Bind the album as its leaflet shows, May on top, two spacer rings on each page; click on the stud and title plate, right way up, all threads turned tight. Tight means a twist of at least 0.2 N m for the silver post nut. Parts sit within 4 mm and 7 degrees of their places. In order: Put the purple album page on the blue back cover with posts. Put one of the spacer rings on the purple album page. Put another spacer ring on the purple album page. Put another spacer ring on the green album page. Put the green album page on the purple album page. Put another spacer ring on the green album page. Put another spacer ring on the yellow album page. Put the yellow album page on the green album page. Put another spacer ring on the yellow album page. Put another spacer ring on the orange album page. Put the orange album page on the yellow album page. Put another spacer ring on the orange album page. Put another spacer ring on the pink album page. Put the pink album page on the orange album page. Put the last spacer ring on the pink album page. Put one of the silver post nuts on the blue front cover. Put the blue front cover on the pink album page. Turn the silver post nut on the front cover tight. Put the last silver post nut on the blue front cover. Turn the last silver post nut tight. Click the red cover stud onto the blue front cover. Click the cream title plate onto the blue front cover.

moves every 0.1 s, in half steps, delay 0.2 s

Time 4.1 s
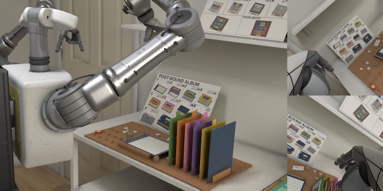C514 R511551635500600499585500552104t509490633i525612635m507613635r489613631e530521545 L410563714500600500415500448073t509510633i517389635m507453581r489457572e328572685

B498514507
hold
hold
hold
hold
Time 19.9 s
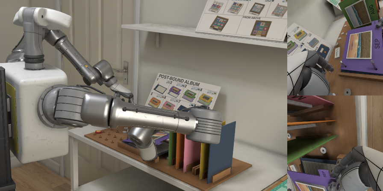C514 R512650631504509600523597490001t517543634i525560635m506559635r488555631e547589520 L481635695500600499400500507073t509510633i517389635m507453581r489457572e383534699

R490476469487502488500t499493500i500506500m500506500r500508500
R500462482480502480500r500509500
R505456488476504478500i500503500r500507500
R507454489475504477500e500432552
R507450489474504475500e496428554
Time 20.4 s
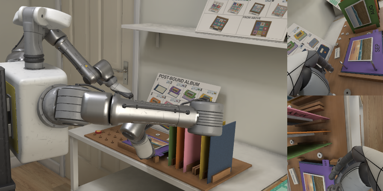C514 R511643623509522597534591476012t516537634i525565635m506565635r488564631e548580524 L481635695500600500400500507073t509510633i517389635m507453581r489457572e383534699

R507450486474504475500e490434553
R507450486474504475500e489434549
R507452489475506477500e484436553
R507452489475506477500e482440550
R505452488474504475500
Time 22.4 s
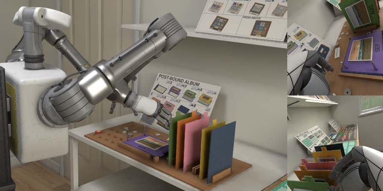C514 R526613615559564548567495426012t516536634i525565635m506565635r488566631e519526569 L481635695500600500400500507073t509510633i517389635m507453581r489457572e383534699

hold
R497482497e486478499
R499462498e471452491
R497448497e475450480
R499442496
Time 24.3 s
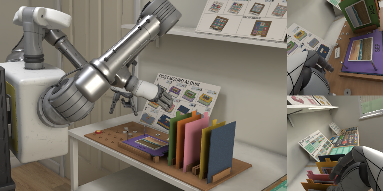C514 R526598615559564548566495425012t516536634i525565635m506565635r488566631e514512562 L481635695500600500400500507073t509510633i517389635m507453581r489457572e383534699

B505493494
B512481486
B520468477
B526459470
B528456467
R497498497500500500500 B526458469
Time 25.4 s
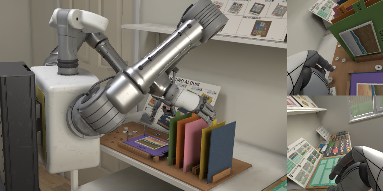C514 R563598579565565539555495416012t516536634i525565635m506565635r488566631e543512530 L531635665499600500402499522073t509510633i517389635m507453581r489457572e433534685

hold
hold
hold
hold
hold
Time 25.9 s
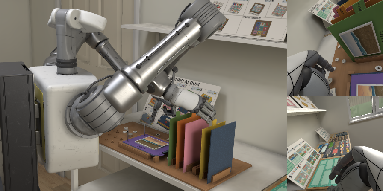C514 R562598581566565539555495416012t516536634i525565635m506565635r488566631e543512530 L530635666500600500402500522073t509510633i517389635m507453581r489457572e434534685

hold
hold
L488504513500496500500t500496501i499502501
L472510532500492500500t501493501i499505501
L453516550500486500500t502490501i500508501e461516512
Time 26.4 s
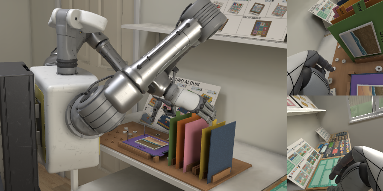C514 R562598581566565539555495416012t516536634i525565635m506565635r488566631e543512530 L529635667500600500402500522073t509510633i517389635m507453581r489457572e432535686

L442522565500484500500t502490500i500510500e449518514
L436524573502482499500t501491500i500510500e448516510
L436526576503480500500t502491497i500509497
L437526574501480502500t502490494i500509494
L436526573500482500500t503490491i500510491
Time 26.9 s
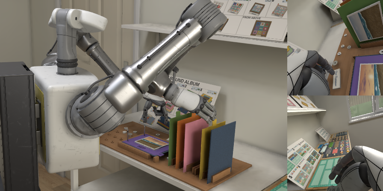C514 R562598581566565539555495416012t516536634i525565635m506565635r488566631e543512530 L515641684500600500400500507051t511496634i516404636m507453581r489457572e417539689

L436524576500482500500t502490491i500509491e459514504
L434524577501480502500t502490494i500509494e464512501
L434524577501480502500t502491497i501509497e467518502
L435526574500480500500i501510499e467518502
L439522570502482499500i501506500
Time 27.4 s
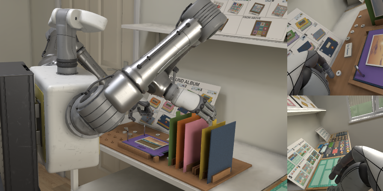C514 R562598581566565539555495416012t516536634i525565635m506565635r488566631e543512530 L498649706500600500401500489027t515479623i516420624m507453581r489457572e404545690

L445518565503484500500t501497500i501505500
L456514550501488502500t501496500i501504500
L470508533500492500500i500503500
L485502516t501495500
L494498502501498502500t500496499i500505498m500500499r500500499
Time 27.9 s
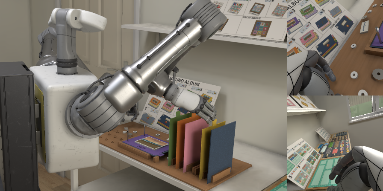C514 R562598581566565539555495416012t516536634i525565635m506565635r488566631e543512530 L484655723500600500403500475015t516472622i518429624m507453580r489457572e398548690

L497494497t500499500i500501500m500500499r500499500
Lt500499500m500500501
Li500498501m500500501
hold
Lr500501500
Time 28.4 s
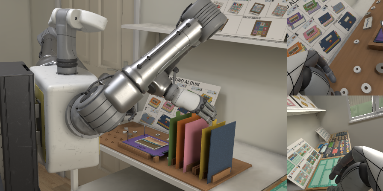C514 R562598581566565539555495416012t516536634i525565635m506565635r488566631e543512530 L483655725500600500404500473011t517468622i518430624m507453580r489456572e398548690

L500496497
L500494497
hold
hold
hold
L499498498
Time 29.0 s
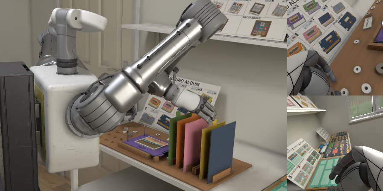C514 R562598581566565539555495416012t516536634i525565635m506565635r488566631e543512530 L483655725500600500404500473011t517468622i518430624m507453580r489457572e398548690

hold
hold
hold
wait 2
L497492500502498499500
L497490503
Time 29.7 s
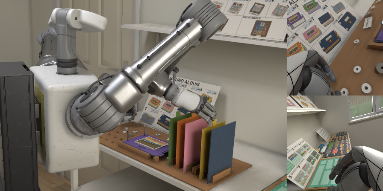C514 R562598581566565539555495416012t516536634i525565635m506565635r488566631e543512530 L483656725500600500404500473011t517468622i518430624m507453580r489457572e398548690

L495488507502498499500
L495486510503496497500
L495482512503494497500
L490482513503492497500
L492480515503492497500
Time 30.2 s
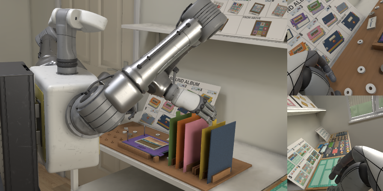C514 R562598581566565539555495416012t516536634i525565635m506565635r488566631e543512530 L482653727502600502405502470011t517468622i518430624m507453580r489457572e395549690

L490480516503492497500
L493478516503492495500
L492482515503492495500
L492484512500490494500
L496484511500490494500e487512503
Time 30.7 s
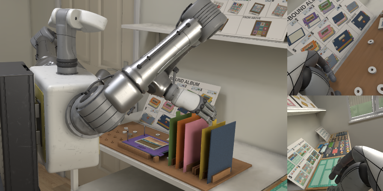C514 R562598581566565539555495416012t516536634i525565635m506565635r488566631e543512530 L481649733505600504408507462011t517468622i518430624m507453580r489457572e389551689

L499488508499490493500e486520502
L507490505498490491500e484526503
L509496498498492494500e488530505
L512500492495494494500e492534506
L521502487494494492500e492536506
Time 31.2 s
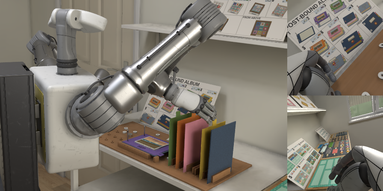C514 R562598581566565539555495416012t516536634i525565635m506565635r488566631e543512530 L483648735511599503412511454011t517468622i518430624m507453580r489457572e385557689

L530504482495496494500
L537508476492498494500
L548510470492500494500e515544514
L555508463492502494500e524542516
L563506457490504495500e530542517
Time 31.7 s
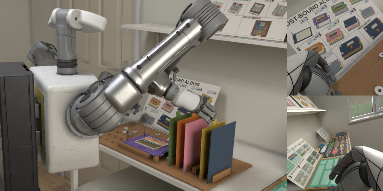C514 R562598581566565539555495416012t516536634i525565635m506565635r488566631e543512530 L492650730517599496414513451011t517468622i518430624m507453580r489457572e386567692

L569504452492506497500e542544519
Re501500504 L575500446492508497500e547538518
L578496441493512498500e552534518
L579494435494514500500e558528519
L581486431494514500500e564518516
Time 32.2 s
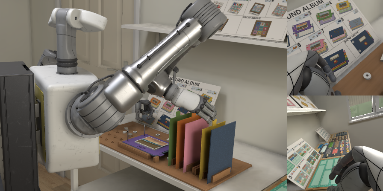C514 R562598581566565539555495416012t516536634i525565635m506565635r488566631e543512530 L512652716518597487411511456011t517468622i518430624m507453580r489457572e397578697

L578480428497516500500e568512515
L575476428498518501500e569504513
L570476427500518503500e573496511
L565472429503518503500e573492509
L561468430505518503500e570486506
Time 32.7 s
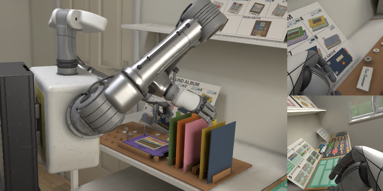C514 R562598581566565539555495416012t516536634i525565635m506565635r488566631e542512530 L533648697514597481405508470011t517468622i518430624m507453580r489457572e415579700

Re503502503 L554468433505516503500e568480503
Re500504503 L547468438507516505500e565476499
L542468441510516505500e563472496
L537466445510516505500e559468495
L531468453508514503500e550472494
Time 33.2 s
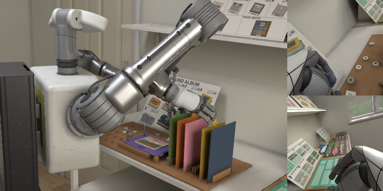C514 R562598581566565539555495416012t516536634i525565635m506565635r488566631e542512530 L548640680507599486401505486011t517468622i518430624m507453580r489457572e433573700

L526468457508512503500e546468492
L520474462510510505500e540468492
L517474467510510505500e539472490
L514476473510508502500e532474491
L512480477507506502500e529478491
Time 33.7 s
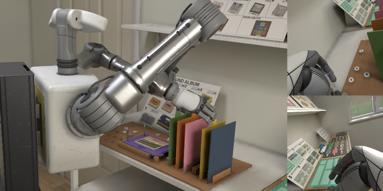C514 R562598581566565539555495416012t516536634i525565635m506565635r488566631e542512530 L554633670502600494400502498011t517468622i518430624m507453580r489457572e444564698

L507482481507506502500e526480491
L504486486e516488494
L504488489504502502500e515492495
Le515494495
hold
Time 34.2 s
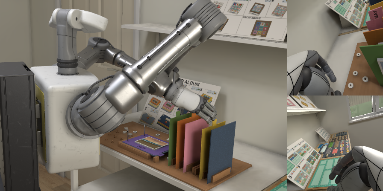C514 R562598581566565539555495416012t516536634i525565635m506565635r488566631e542512530 L557629666500600500400500502011t517468622i518430624m507453580r489457572e449559697

hold
hold
L510516497
L522538495
L535560494
L544572496
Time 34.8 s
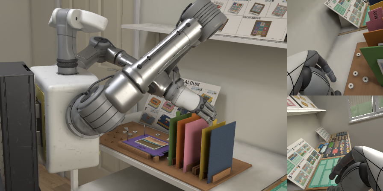C514 R562598581566565539555495416012t516536634i525565635m506565635r488566631e542512530 L558631665500600500400500502011t517468622i518430624m507453580r489457572e452561696

L544578496
L541574496
L533556496e539542488
L521536497e531526490
L509518498
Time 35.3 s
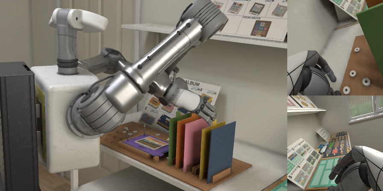C514 R562598581566565539555495416012t516536634i525565635m506565635r488566631e542512530 L570651665499600499400499503011t517468622i518430624m507453580r489457572e465575693

hold
hold
hold
L500512497
L500526497502502499500
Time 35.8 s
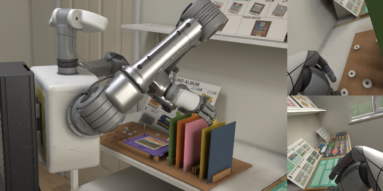C514 R562598581566565539555495416012t516536634i525565635m506565635r488566631e542512530 L572655665500600500400500502011t517468622i518430624m507453580r489457572e466576692

L500536497
L499538498
L499532498
L499524498
L499510498
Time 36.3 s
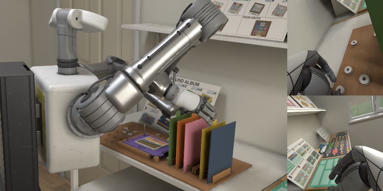C514 R562598581566565539555495416012t516536634i525565635m506565635r488566631e542512530 L572663665500600500400500503011t517468622i518430624m507453580r489457572e467583691

L497502497
hold
hold
hold
Li499500500
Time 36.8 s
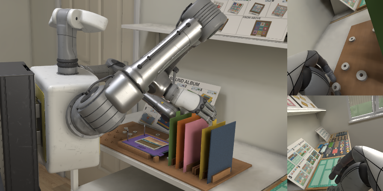C514 R562598581566565539555495416012t516536634i525565635m506565635r488566631e542512530 L572666665500600500400500503010t517468622i518431624m507453580r489457572e467584691

hold
L500500497
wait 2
L497500497t500499500i500501500
Lt501495500i501505500
hold
Lt501495500
Lt500499500i500501500
Lt500496498i500504498m500500498r500499498
Lt500496498m500500496r500500497
Lt500495498i500505498r500500497
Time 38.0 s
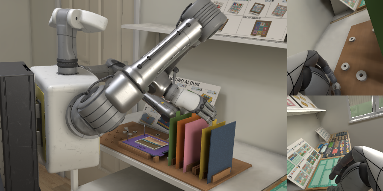C514 R562598581566565539555495416012t516536634i525565635m506565635r488566631e542512530 L572666665500600500400500503005t517465622i519433623m507453580r489457571e467585691

Lt500495499i501505499m500500497r500500497
Lt500495499m500500497r500500497
Lt500496499m500500497r500500497
L499498498m500500497r500499497
L499492498
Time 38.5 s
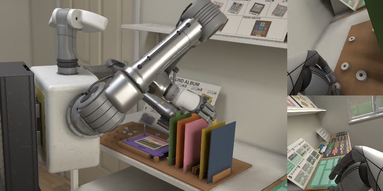C514 R562598581566565539555495416012t516536634i525565635m506565635r488566631e542512530 L572666665500600500400500503004t517464622i519434623m507453574r489457566e467585691

L496482498m500499498r500499498
L486466499499500498500t500495499m500499498r500499499
L470454505497502500500t500494499i500505498m500499498r500499498
L441456514496504501500t500494499m500499497r500499498e453454522
L416466522493506501500
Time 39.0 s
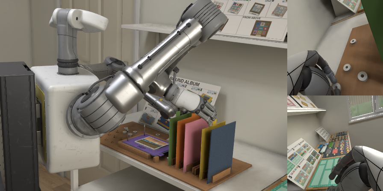C514 R562598581566565539555495416012t516536634i525565635m506565635r488566631e542512530 L569660666501600499400501504004t517464622i519435624m507452571r489455563e463580693

L402474523490508501500t500494498i501506498r500499498
L398476522490508501500
L396478517491508502500
L397480512490508503500
L396480505490508503500
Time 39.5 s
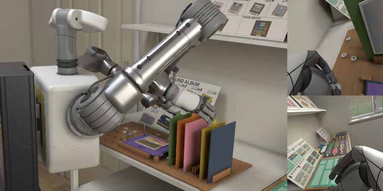C514 R562598581566565539555495416012t516536634i525565635m506565635r488566631e542512530 L543653672501600492401502510005t517464623i518435624m507451569r489453560e438569700

L395480500493508504500
L395480497493508504500
L394482493493506504500
L396484489491506502500
L397484488493506504500
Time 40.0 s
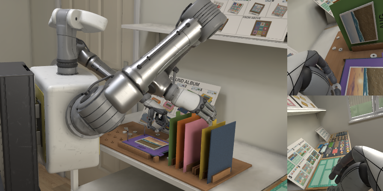C514 R562598581566565539555495416012t516536634i525565635m506565635r488566631e542512530 L515647673499599485401501516005t517464623i518435624m507451569r489453560e413558698

L400484488493506504500
L410486487493506504500
L431490490494506502500
L454492492
L476496494
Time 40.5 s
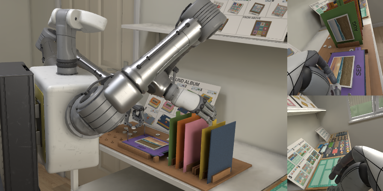C514 R562598581566565539555495416012t516536634i525565635m506565635r488566631e542512530 L490644670497598480402501521005t517464623i518435624m507451569r489453560e392550690

L492498497
hold
hold
hold
L498498491498500501500
